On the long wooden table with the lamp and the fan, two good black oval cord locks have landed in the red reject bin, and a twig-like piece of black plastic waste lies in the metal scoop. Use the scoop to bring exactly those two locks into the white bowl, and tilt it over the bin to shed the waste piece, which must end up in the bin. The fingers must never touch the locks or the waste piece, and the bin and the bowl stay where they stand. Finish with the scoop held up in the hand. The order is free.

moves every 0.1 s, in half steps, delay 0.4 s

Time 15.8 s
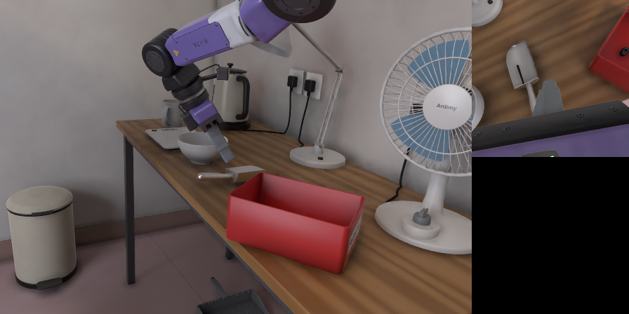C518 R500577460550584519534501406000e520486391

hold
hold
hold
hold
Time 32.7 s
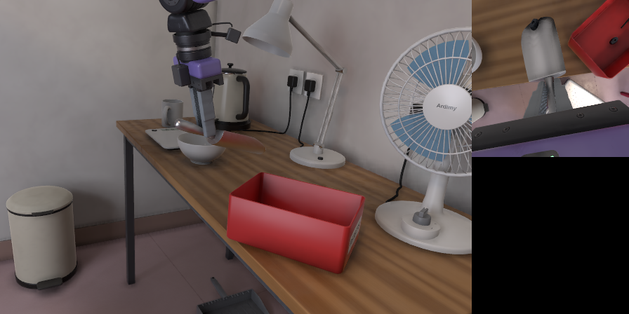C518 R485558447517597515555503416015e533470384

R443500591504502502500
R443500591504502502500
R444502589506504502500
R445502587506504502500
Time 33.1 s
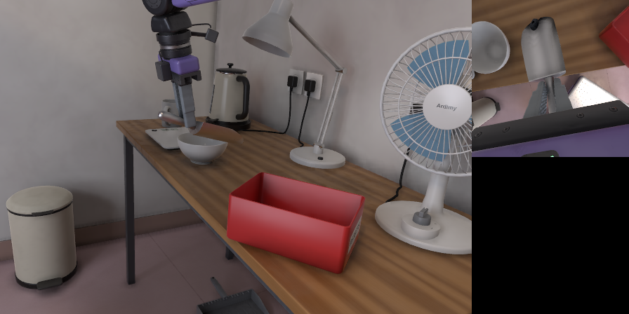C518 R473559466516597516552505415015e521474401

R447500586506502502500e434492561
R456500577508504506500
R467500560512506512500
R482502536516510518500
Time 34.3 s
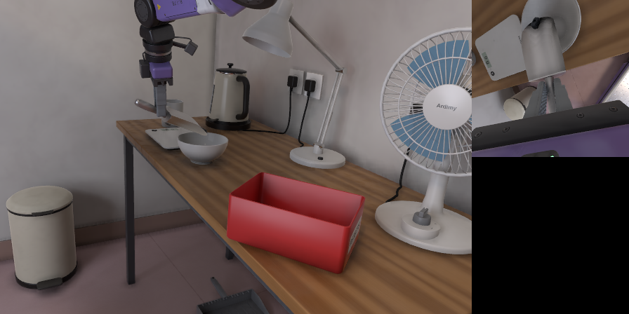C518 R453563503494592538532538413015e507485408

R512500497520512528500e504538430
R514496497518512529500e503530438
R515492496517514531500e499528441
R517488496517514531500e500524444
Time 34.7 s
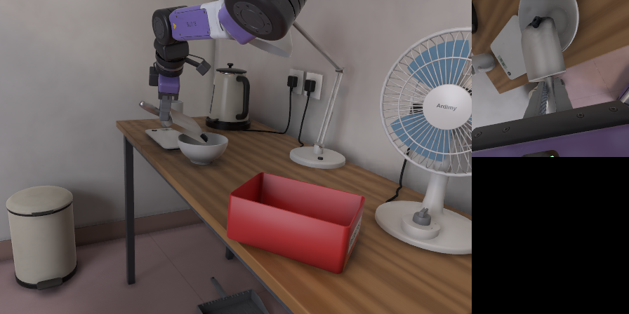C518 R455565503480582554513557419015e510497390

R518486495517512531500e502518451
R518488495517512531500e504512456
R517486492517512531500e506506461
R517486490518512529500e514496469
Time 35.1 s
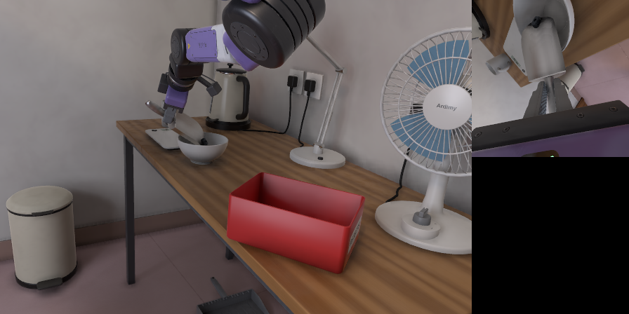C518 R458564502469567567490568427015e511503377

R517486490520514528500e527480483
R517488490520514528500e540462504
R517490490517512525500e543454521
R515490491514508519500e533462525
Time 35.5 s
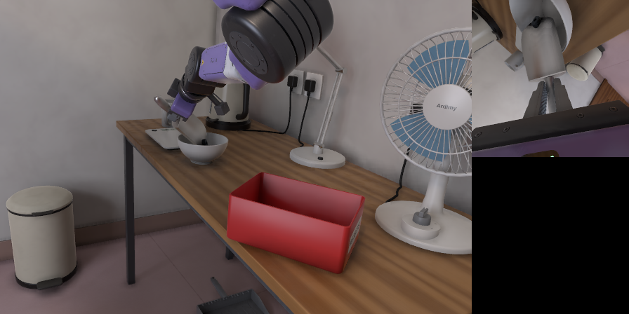C518 R462562501461550578467572438015e512504369

R509492493510506513500
R502492496505502509500
hold
hold
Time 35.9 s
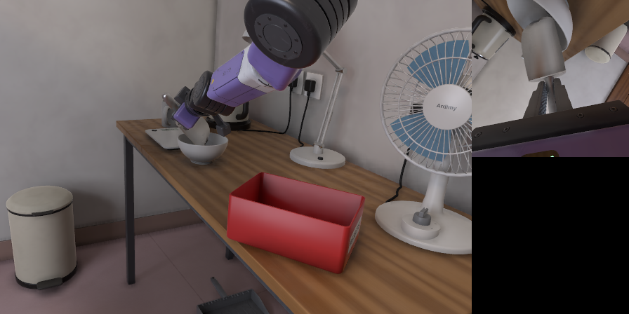C518 R466560499462531587448571452015e520496371

hold
hold
hold
Re507486514
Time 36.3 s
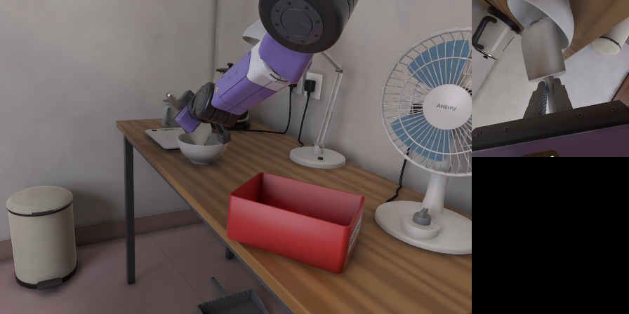C518 R467559499462526589444569455015e521495372

Re512474527
R498498499e514470532
Re512472532
R497488501500504500500e505490509
R496476505498508499500e496512479
R492466508497512501500e492526464
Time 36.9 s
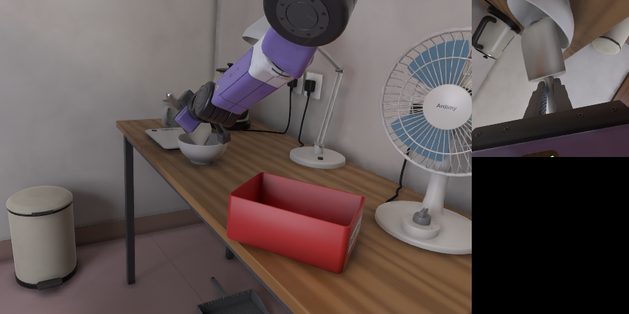C518 R467559499462526589443569455015e523490377

R491456511497514501500e501508483
R489454510497514501500e514476517
R492456509495514502500e521452542
R494448504492522503500
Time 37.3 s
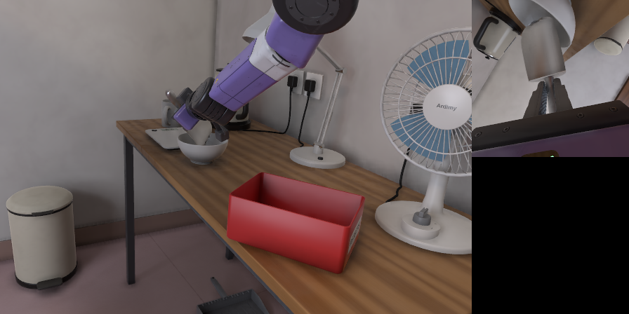C518 R466556500465527590442569457015e523491375

R500440496490530502500
R514452473488532502500
R527468453488532502500
R535480439490532502500e514488482
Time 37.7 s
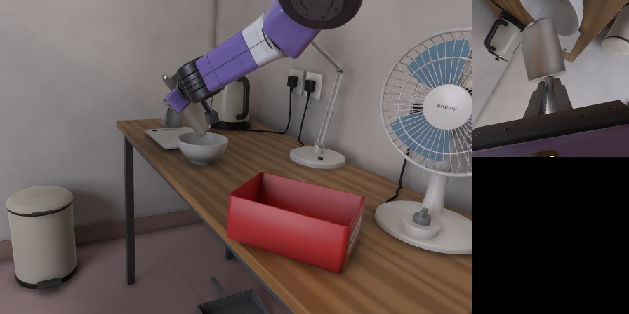C518 R465547502475530592436566462015e527482382

R541488435490532502500
R545490432490532502500
R547490431490534502500
R549490432490534502500e506508466
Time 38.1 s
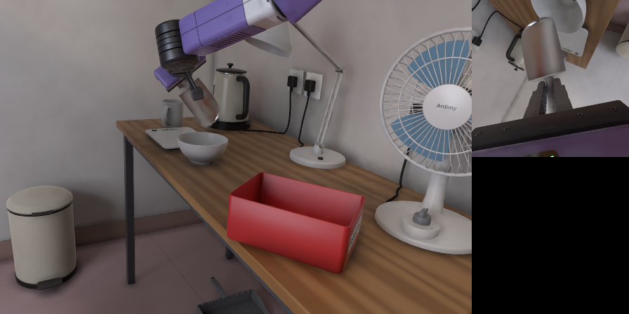C518 R468538495497538593427562472015e531475383

R551492433489532504500
R555492434490532502500
R556492435490534502500e503512464
R557492433490534502500e504508465
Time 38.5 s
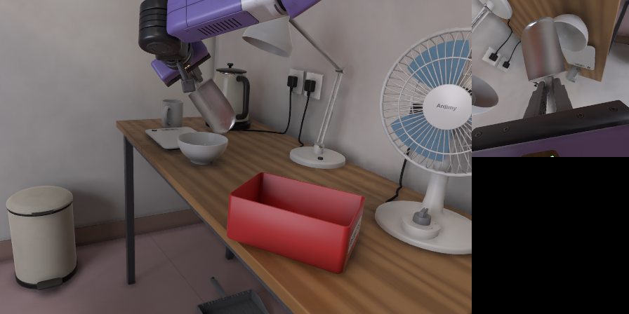C518 R478537480518545587421560485015e533477375

R560494432490532502500e503506462
R563496431490532502500e503506458
R564496432490534502500e503506458
R566496433490534502500e501506457
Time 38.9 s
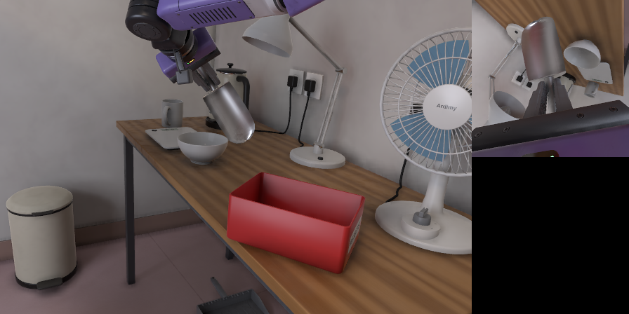C518 R490536466536553577418557499015e534478367

R569496432490534502500e502502455
R568498429491534500500e503500453
R567504431491532500500e500500454
R559520445490530502500e495508465
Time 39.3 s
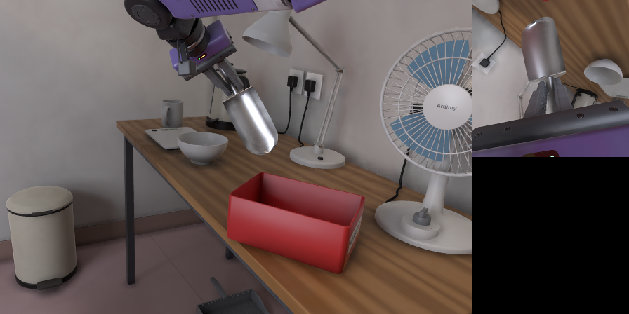C518 R504535451552560561419556514015e535479357

R549536462490528502500
R533558484493524501500
R522576499494520499500
R515578506494516499500e473542527
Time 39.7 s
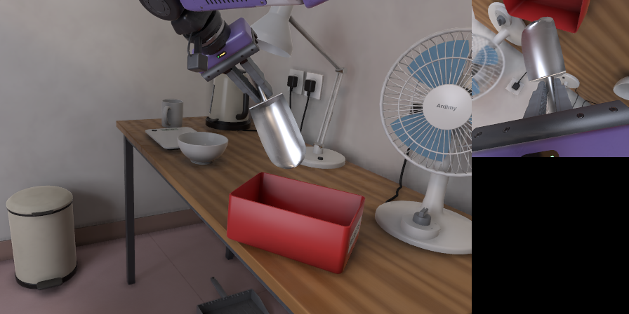C518 R518537436563564543423557529015e535479348

R509572508496512500500e477534527
R504558506497508501500e481526518
R501542503499504502500
R500524500
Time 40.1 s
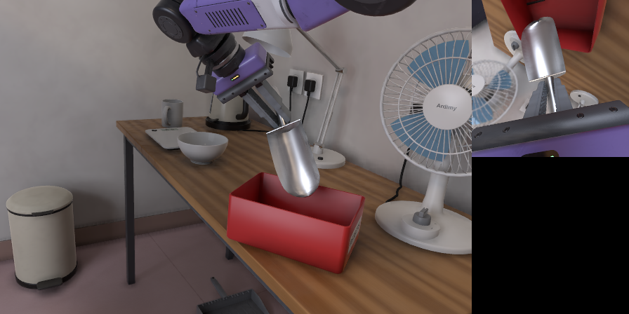C518 R525551433569567527428558538015e530488351

R498510499
R498502499
hold
hold
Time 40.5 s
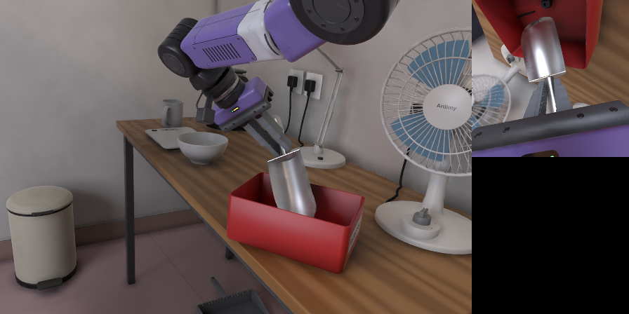C518 R527563435570568522430558541015e526492353

R498496499498500499500
hold
hold
R501500498
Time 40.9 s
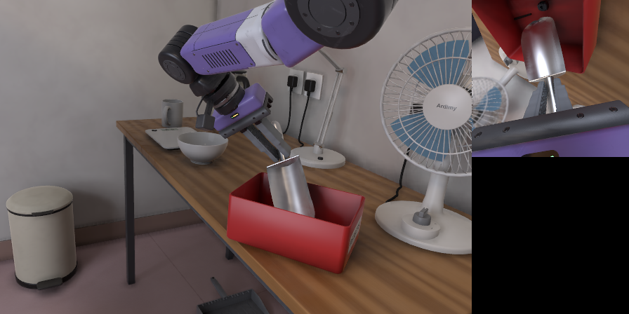C518 R526564435570568523430558541015e526492353

R501504498
R500508500
R500510500
R498508495501502498500
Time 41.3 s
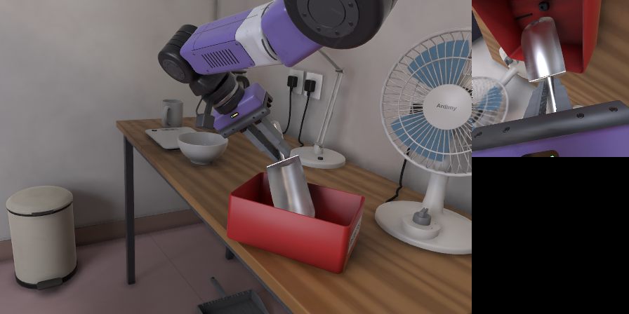C518 R526564435570568522430559541015e526492353

R495504487
R490500478
R486498472
R485498469e505496485
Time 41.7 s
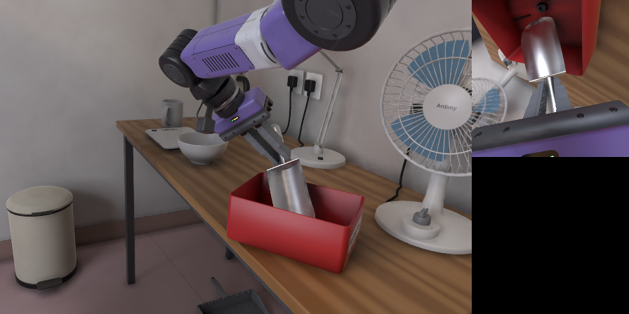C518 R527567435570568522430559541015e525493353

R485498469
R486498472
R488500473
R497500472
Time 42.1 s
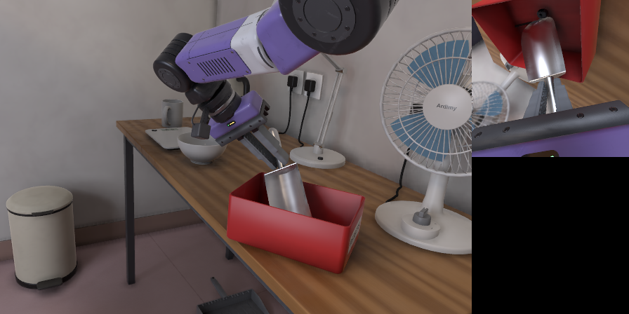C518 R525567430570568522431559542015e525493350

R505500474
R511498474
R514498473
R513500475
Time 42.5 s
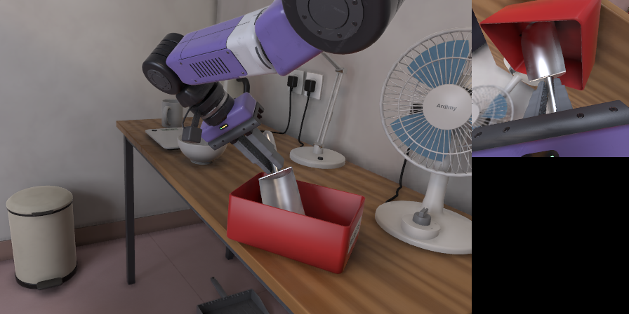C518 R522567424571567522431559541015e525493346

R511500481
R507498490499500502500
R507498499496500505500
R510496511489500510500e512484514
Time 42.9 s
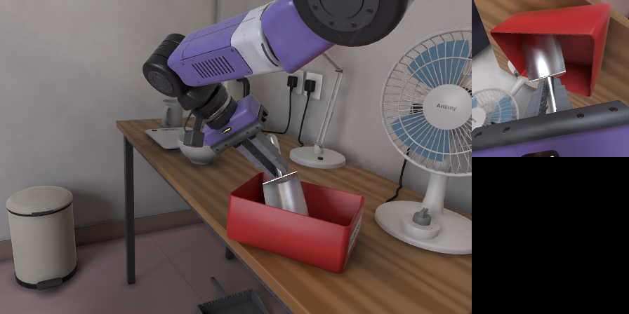C518 R525567418570568522431559541015e527490341

R517494521480500515500e517480527
R519496526474500519500e517480536
R520498528472500520500
R519498528471500522500
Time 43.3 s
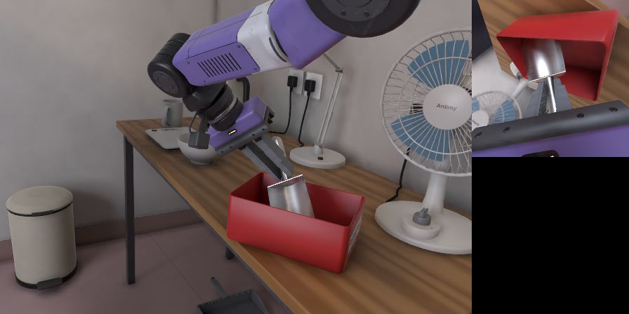C518 R527568417569570520429558540015e529488341

R517500525471500522500
R518502523473498523500
R516502522473500523500
R515490522474500519500e507480555
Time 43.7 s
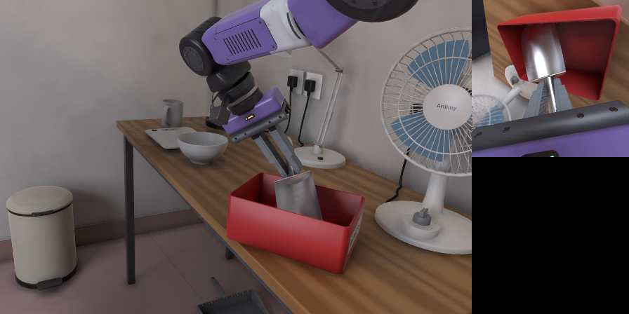C518 R531567423557582505421554529015e532484350

R512476523478500516500e507474553
R512454523484500513500e510468542
R512440523490500509500e512466532
R510446517494500504500
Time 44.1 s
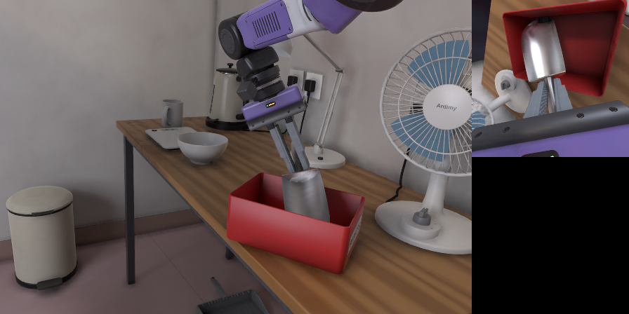C518 R535568428542590486412544518015e533481362

R506462511497500503500
R502480505
hold
R499496497
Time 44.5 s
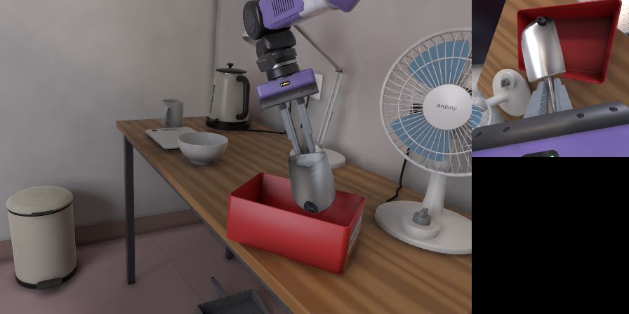C518 R538559433534591476408538514015e535475369

hold
R497496501
R490498509498496499500
R479500519496492498500
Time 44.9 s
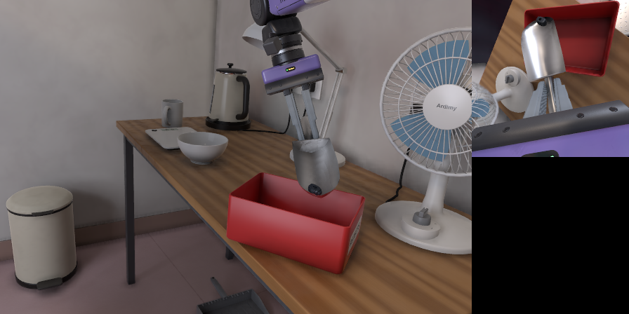C518 R539555434533591476408537513015e536474370

R463504536496486498500
R446506555494478498500
R433506565493472497500e469500582
R426508570493470497500e463498586
R425508572494470498500e456500586
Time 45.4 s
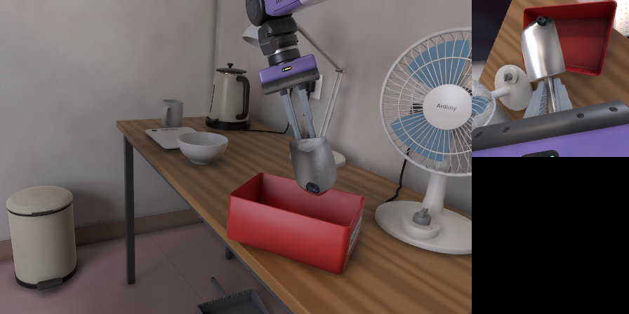C518 R536556437535590475408538509015e534474376

R424508570494470498500e452502581
R422506569496468498500e450500574
R420504568498466499500e451498568
R419500567500464500500e452496560
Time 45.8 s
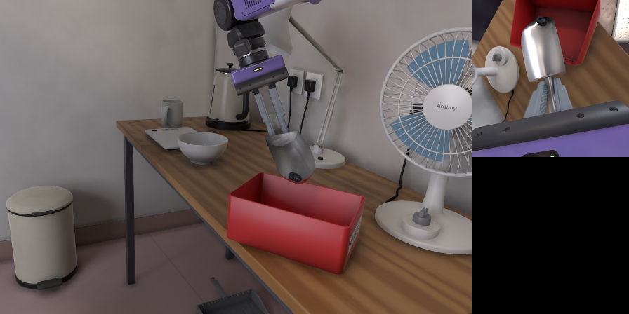C518 R521558452541588478409539487015e526475394

R417500566502462501500e453496554
R417498566504462502500e455494548
R420498563506462502500e458494543
R424498561504462502500e459492539
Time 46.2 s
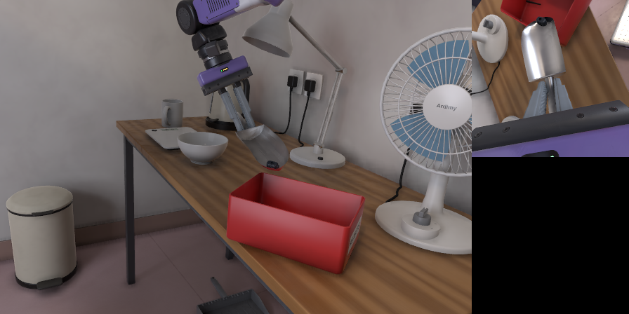C518 R504560467547587487415540464015e515474409

R424500559504462502500e458492536
R427500558504464502500e460492533
R430498555504464502500e464492528
R431498553503462503500e467492525
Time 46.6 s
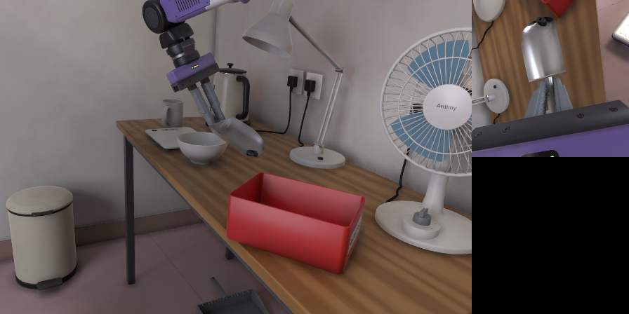C518 R487560482547588502428540443015e505473419

R436498553503462503500e472492520
R439500550504462502500e472492520
R442500549506462502500e475492517
R444500548506462502500
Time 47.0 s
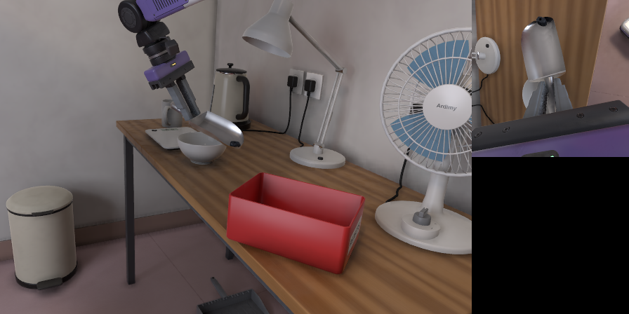C518 R471561495544588517447540426015e496471426

R449500548504464502500
R458500541505468504500
R466500533509470508500
R483504519516478513500
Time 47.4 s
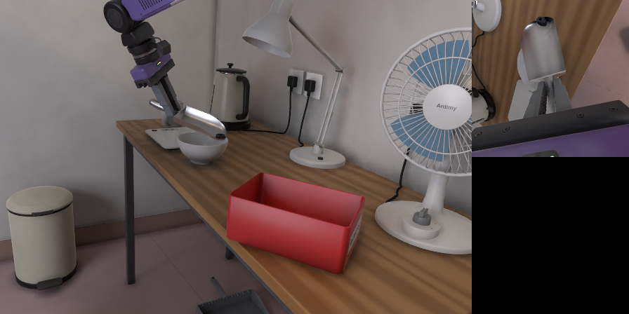C518 R458562506535589531469542415015e490470430

R496508505521488518500
R505510493523496523500e561526450
R513508486526498526500e566534437
R517508481527500529500e566544424
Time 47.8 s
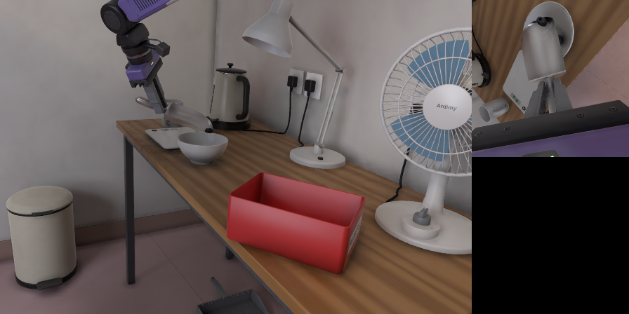C518 R450562515523588542488546412015e491471429

R517502481527500529500
R517496481526500526500
R520492480526500526500
R520490478527500527500
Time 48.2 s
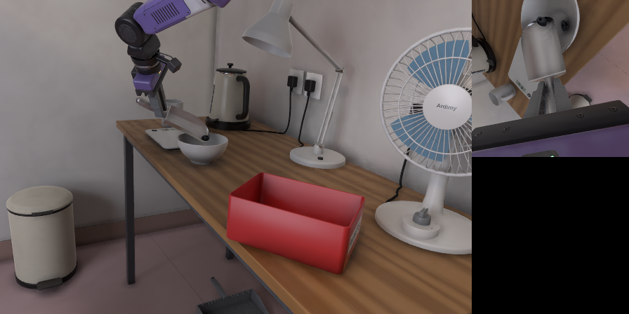C518 R452565514506581558482558421015e505478416

R523488477527500529500
R521486476525500528500
R523486477526500526500
R521484476527500527500
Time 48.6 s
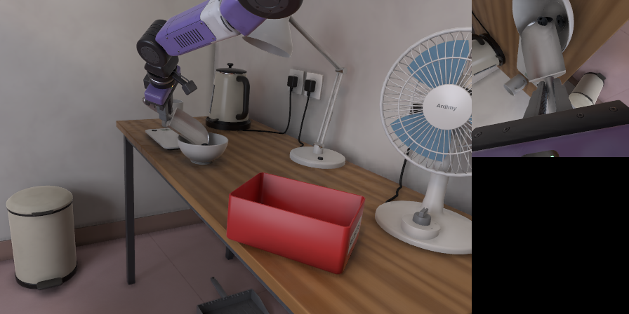C518 R456565510490568573469567433015e514490395

R523486477527500527500
R520488478525500524500
R517490481521500522500
R512492488515500515500
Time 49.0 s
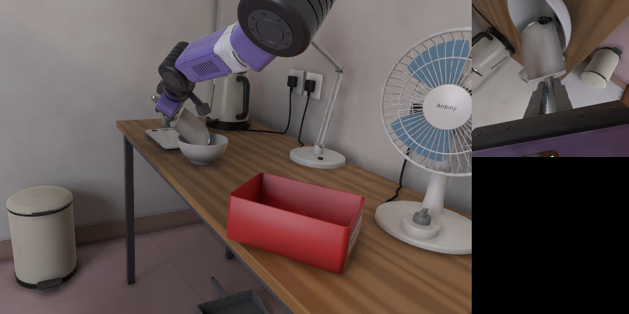C518 R461562505477549584454571446015e513502374

R508494492509500508500
R502496494
hold
hold
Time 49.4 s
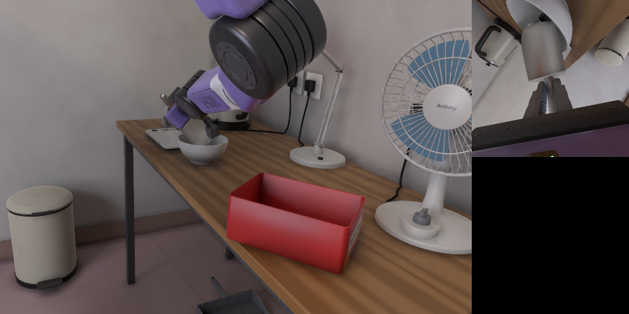C518 R465560501470530591441570458015e506510361

hold
R497490501499500497500
R494478504496500494500
R488462508490500487500
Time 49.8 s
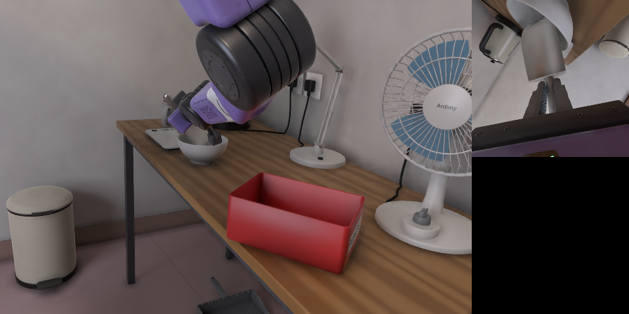C518 R466560500470526592440569460015e505511360

R484450511486498481500
R484442511484498478500
R486442512481498474500
R493448510480496472500
R502458510480496472500
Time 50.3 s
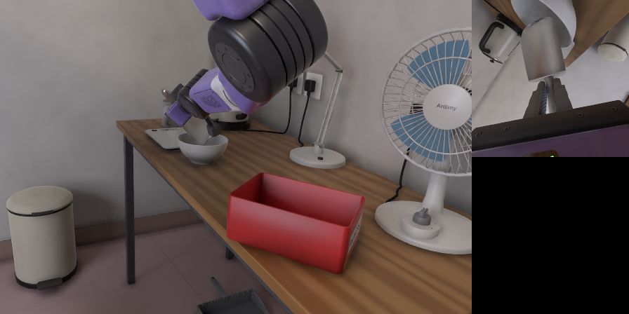C518 R464555501472533590445571456015e513504365

R509468508481498472500
R512476507481498472500e517404581
R515480506480498472500
R517480505480498472500
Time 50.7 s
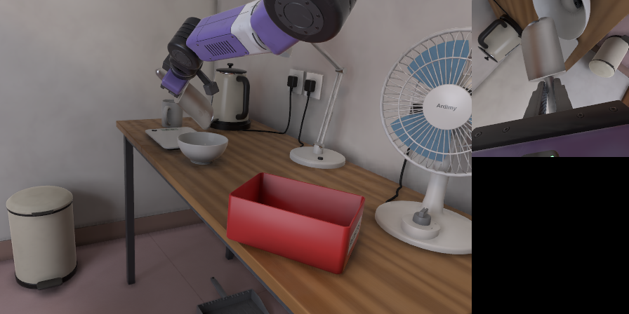C518 R462544504478551583460573445015e526483383

R516482503483498475500
R514484502485498478500
R508488501489498484500
R504492500493498491500
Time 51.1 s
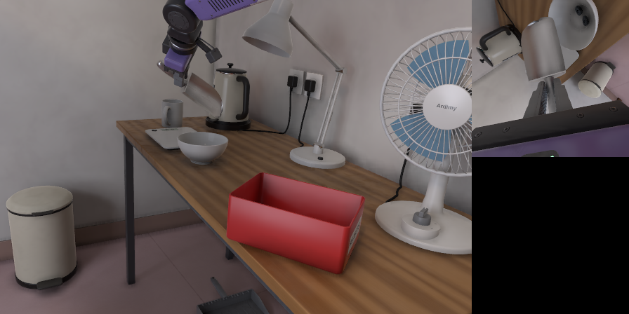C518 R465539506490566574476571433015e528463399

R503496499498500495500
hold
hold
R499496497500500500500
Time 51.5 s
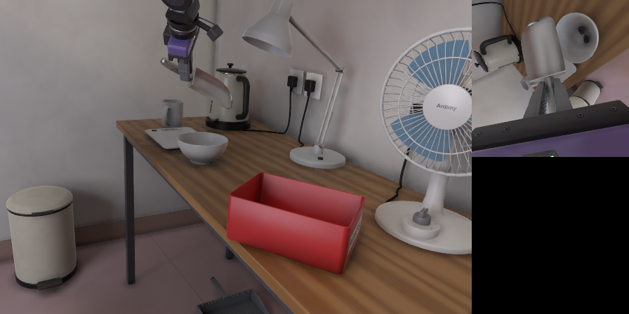C518 R468537506498574567487566426015e526453407

hold
hold
hold
hold
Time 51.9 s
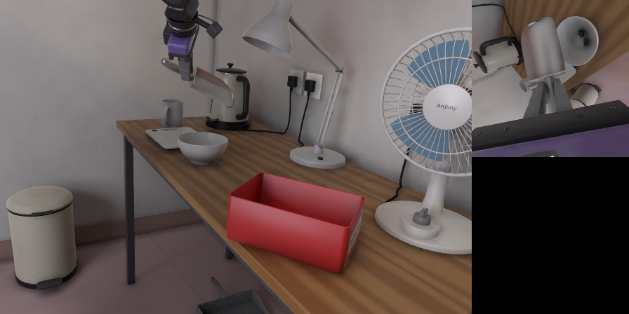C518 R469537506500575566488566426015e526452407

hold
hold
hold
hold
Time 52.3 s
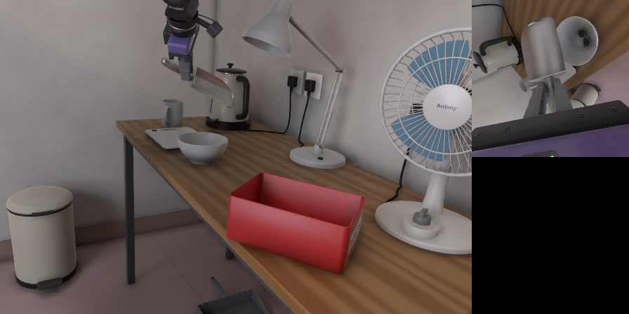C518 R469537506500575566488566426015e526452407

hold
hold
hold
hold
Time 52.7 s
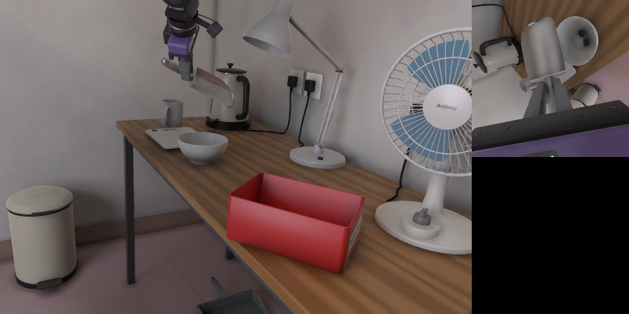C518 R469537506500575566488566426015e526452407

done
